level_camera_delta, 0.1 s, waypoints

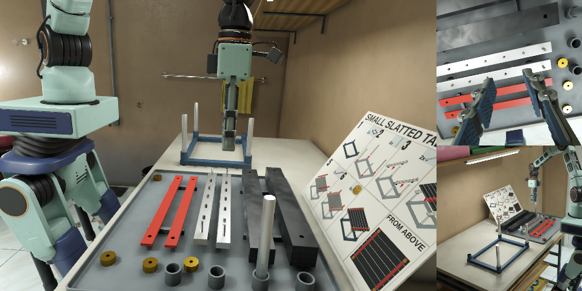R 28 141 548, 0 100 1, -1 1 -100, 42. Base. Camera 362, 1 28 96, 100 -5 0

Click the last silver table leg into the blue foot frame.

R519501448499501499500 B500500500
